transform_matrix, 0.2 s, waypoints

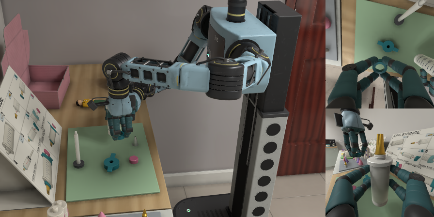R 493 123 123, 58 82 0, 82 -58 1, 36, tips 19 -25 130, 19 26 131, -19 26 131, -19 -26 131. L 489 286 151, 0 0 -100, 18 -98 0, 7, tips 19 11 129, 19 -12 129, -19 -9 129, -19 9 129. Base. Camera 564 1358 851, -16 -85 -50, -98 18 2
right matrix: -0.005 0.817 0.577 0.493 0.005 -0.577 0.817 0.123 1.000 0.007 -0.002 0.123; gripper: 0.036; thumb: 0.019 -0.025 0.130; index: 0.019 0.026 0.131; middle: -0.019 0.026 0.131; ring: -0.019 -0.026 0.131
left matrix: 0.984 0.178 0.002 0.489 0.178 -0.984 0.004 0.286 0.003 -0.003 -1.000 0.151; gripper: 0.007; thumb: 0.019 0.011 0.129; index: 0.019 -0.012 0.129; middle: -0.019 -0.009 0.129; ring: -0.019 0.009 0.129
base: 0.000 0.000 0.000

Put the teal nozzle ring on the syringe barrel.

right matrix: -0.004 0.817 0.577 0.492 0.005 -0.577 0.817 0.123 1.000 0.006 -0.001 0.123; gripper: 0.021; thumb: 0.019 0.003 0.119; index: 0.019 -0.018 0.104; middle: -0.019 -0.019 0.104; ring: -0.019 0.018 0.106
left matrix: 0.966 0.259 -0.002 0.491 0.259 -0.966 -0.005 0.230 -0.003 0.005 -1.000 0.205; gripper: 0.000; thumb: 0.019 0.003 0.126; index: 0.019 0.003 0.122; middle: -0.019 0.003 0.123; ring: -0.019 -0.003 0.123
